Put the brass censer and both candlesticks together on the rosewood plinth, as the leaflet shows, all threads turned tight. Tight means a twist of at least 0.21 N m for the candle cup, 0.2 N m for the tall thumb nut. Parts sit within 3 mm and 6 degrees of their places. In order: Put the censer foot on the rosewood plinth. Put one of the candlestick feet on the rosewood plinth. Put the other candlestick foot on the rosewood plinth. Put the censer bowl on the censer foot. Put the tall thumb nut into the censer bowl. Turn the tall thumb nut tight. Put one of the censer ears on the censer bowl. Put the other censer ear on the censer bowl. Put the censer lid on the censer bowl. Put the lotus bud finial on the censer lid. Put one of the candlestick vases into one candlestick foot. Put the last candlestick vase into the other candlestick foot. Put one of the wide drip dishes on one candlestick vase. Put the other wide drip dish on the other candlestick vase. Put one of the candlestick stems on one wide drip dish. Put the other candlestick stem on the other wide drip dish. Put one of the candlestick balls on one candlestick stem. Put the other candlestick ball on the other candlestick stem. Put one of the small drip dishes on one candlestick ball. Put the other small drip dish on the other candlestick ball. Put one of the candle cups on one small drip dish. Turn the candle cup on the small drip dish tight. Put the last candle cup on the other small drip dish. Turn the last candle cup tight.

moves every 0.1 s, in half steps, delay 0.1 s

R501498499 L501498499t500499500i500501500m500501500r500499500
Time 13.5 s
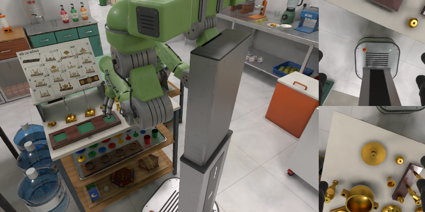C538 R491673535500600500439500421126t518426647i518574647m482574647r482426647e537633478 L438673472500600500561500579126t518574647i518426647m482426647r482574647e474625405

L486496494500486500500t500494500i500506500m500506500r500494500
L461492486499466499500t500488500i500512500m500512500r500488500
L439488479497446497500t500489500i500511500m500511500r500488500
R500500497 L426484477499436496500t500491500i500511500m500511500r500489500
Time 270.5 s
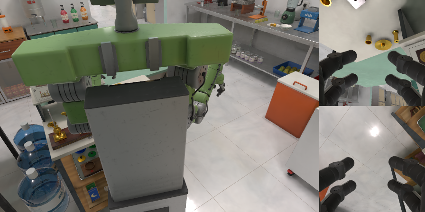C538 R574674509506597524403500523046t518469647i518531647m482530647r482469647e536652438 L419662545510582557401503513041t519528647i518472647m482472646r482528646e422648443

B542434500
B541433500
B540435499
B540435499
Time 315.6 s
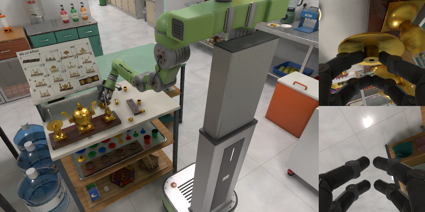C538 R610672605497597524401500488004t519490646i518510646m482510647r482490647e598651525 L402697521457570443557471423014t518514646i518484646m482495643r482505643e476648496

Lt500474486i500537478m500529481r500472481
hold
L501494499
L500472497
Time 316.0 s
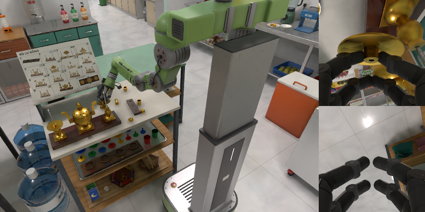C538 R610672605497597524401500488004t519490646i518510646m482510647r482490647e598651525 L402695521458570442557471423014t518514645i518484645m482495643r482505643e476647496

L502444496503500500500
L503416495507500502500
L505400493508500503500
L506390486510500505500
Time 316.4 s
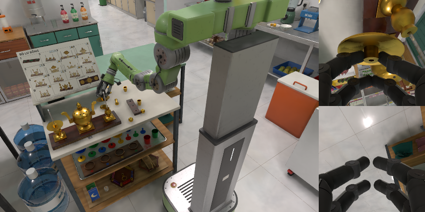C538 R610672605497597524401500488004t519490646i518510646m482510647r482490647e598651525 L402685521457571444557473422014t518513645i518484645m482496643r482505643e477645495

L510388478508502506500
L518394463509502508500
L524404446511500506500
Re500502503 L532416431512500508500e533482444
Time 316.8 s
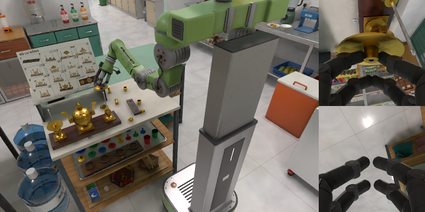C538 R610672605497597524401500488004t519490646i518510646m482510647r482490647e598651525 L404664517453573450556481420014t518513645i518484645m482496643r482505643e480641490

L534434427512500508500
L527476444509502508500
L515518468508500506500
L503540489
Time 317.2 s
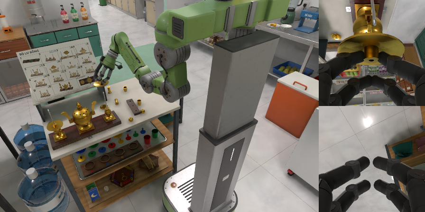C538 R610672605497597524401500488004t519490646i518510646m482510647r482490647e598651525 L411651505448574458556492417014t518513645i518484645m482496643r482505643e487641479

L500542497
L500526500
hold
L503498495
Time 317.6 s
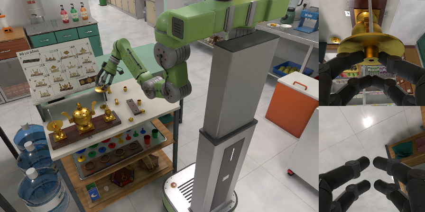C538 R610672605497597524401500488004t519490646i518510646m482510647r482490647e598651526 L411659504447574458556494418014t518513645i518484645m482496643r482505643e489646477

hold
hold
L500502500503500503500
L500508500
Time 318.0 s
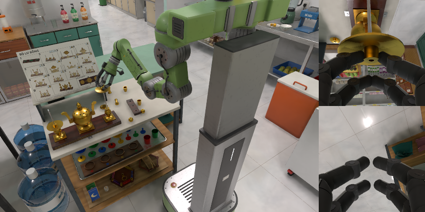C538 R610672605497597524401500488004t519490646i518510646m482510647r482490647e598651525 L411659503447574459556494418014t518513645i518484645m482496643r482505643e489646477

L501510499
L502508496
L500506497501500501500
L500506497
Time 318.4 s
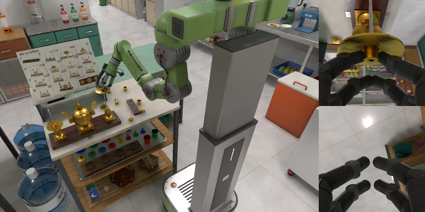C538 R610672605497597524401500488004t519490646i518510646m482510647r482490647e598651526 L411661504446574459556496418014t518513645i518484645m482496643r482505643e490648476

L501508499
L501508499
L501504499t501475486i499537478
Li499537478
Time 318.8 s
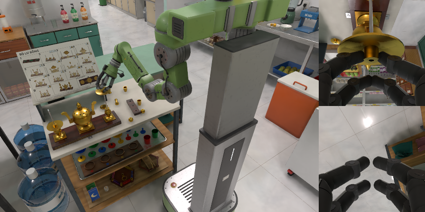C538 R610672605497597524401500488004t519490646i518510646m482510647r482490647e598651526 L411663504446573459556496418014t518513645i518484645m482496643r482505643e490649475

Li499537478
Li499537478
L501500499i499537478
L501510499
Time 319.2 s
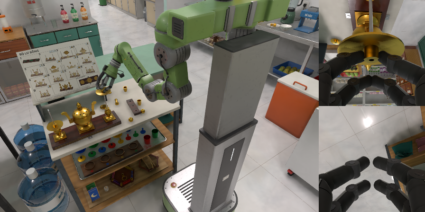C538 R610672605497597524401500488004t519490646i518510646m482510647r482490647e598651526 L411663504446573459556496418013t519514645i518484645m482496643r482505643e490649475

L501524499
L500544497
L501560499
L501570499
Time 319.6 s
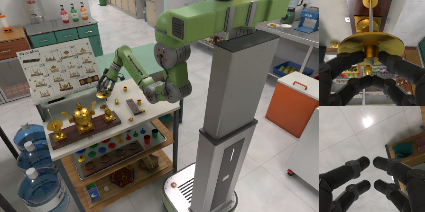C538 R610672605497597524401500488004t519490646i518510646m482510647r482490647e598651526 L411670503446573459557496418013t519514645i518484645m482496643r482505643e491652475

L501572499
L501572499
L501568499
L501550499
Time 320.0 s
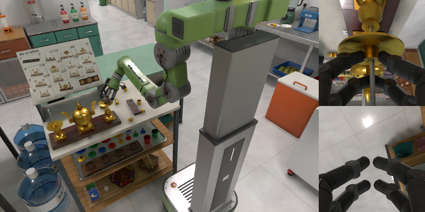C538 R610672605497597524401500488004t519490646i518510646m482510647r482490647e598651526 L411685504446573459557496418013t519514645i518484645m482495643r482505643e493658472

L501532499
L501518499
L501510499
L501504499
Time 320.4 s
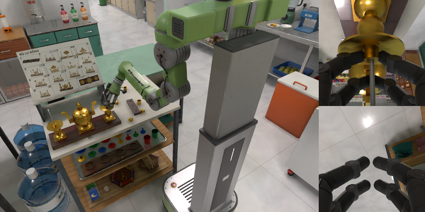C538 R610672605497597524401500488004t519490646i518510646m482510647r482490647e598651526 L411692503446573459557496418013t519514645i518484645m482496643r482505643e494660471

hold
hold
Lt500487494i500520491m500515492r500485492
Lt500501500i500501500m500501500r500499500
Li500499500m500499500r500501500
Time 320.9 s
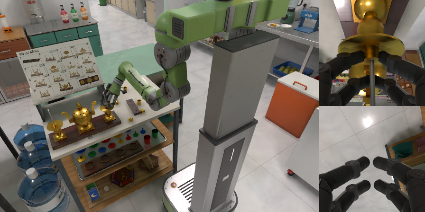C538 R610672605497597524401500488004t519490646i518510646m482510647r482490647e598651526 L411692504446573459556496418014t519514645i518484645m482495643r482505643e494661471

L500500497t500501500i500499500m500499500r500501500
Lt500501500i500499500m500499500r500501500
Lt500502500i500498500m500498500r500502500
Lt500508500i500492500m500488501r500512501
Lt500510500i500490500m500486502r500514502
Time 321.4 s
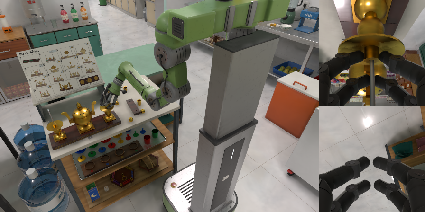C538 R610672605497597524401500488004t519490646i518510646m482510647r482490647e598651526 L411692504446574460556496418019t519517646i518482646m482492644r482508644e494661471

Lt500511501i500489501m500487502r500512502
Lt500509501i500490501m500492502r500507502
L500490497t500507501i500491501r500504501
L500468497t500503501i500497501m500499500r500501500
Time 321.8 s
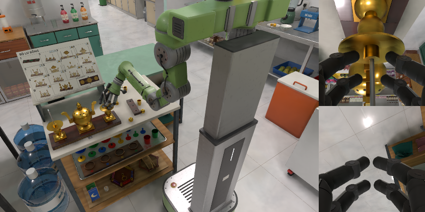C538 R610672605497597524401500488004t519490646i518510646m482510647r482490647e598651526 L411691504445573460556497418035t519526646i518475645m482478646r482522646e494661471

L499438499t500492498i500511498m500509497r500491497
L500416497t500480495i500527492m500523491r500477492
L500404497t500500501i500500501m500497501r500503501
L500398497t500504502i500494503
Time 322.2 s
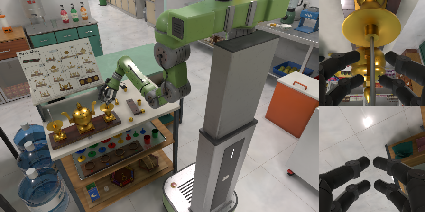C538 R610672605497597524401500488004t519490646i518510646m482510647r482490647e598651526 L411678504445574460556497417014t519517643i518487642m482490642r482510642e492656473

L492398497i500489504
L478406496
L457432509
L439466533
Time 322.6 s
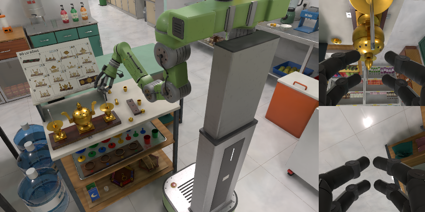C538 R610672605497597524401500488004t519490646i518510646m482510647r482490647e598651526 L409660503446574460556497417032t519524646i518476646m482477646r482523646e489649477

L435488553m500499500
L447498558
L462500550
L471502537
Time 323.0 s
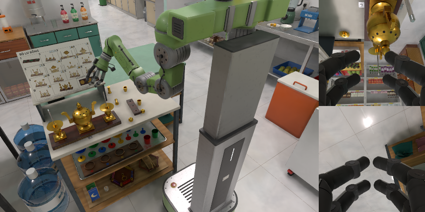C538 R610672605497597524401500488004t519490646i518510646m482510647r482490647e598651526 L397656512446574459557496418032t519524646i518476646m482476647r482524646e478643487

L479500521
L491500508
hold
hold
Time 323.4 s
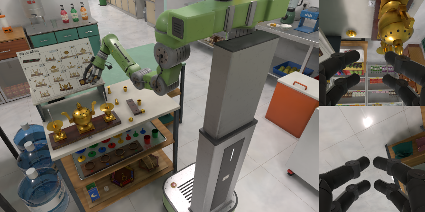C538 R610672605497597524401500488004t519490646i518510646m482510647r482490647e598651525 L392656517446573459557496418032t519524646i518476646m482475647r482524646e474641491

hold
hold
B500501500
B500508500
B501521499
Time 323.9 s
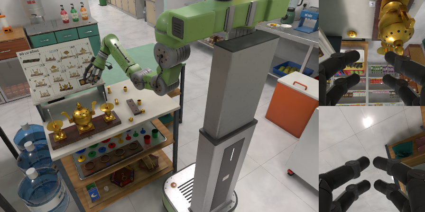C538 R610672605497597524401500488004t519490646i518510646m482510647r482490647e598651525 L392656518446573459556496418032t519524646i518476646m482475647r482524646e474641491

B501536499
B501547499
B501554499
B502555499
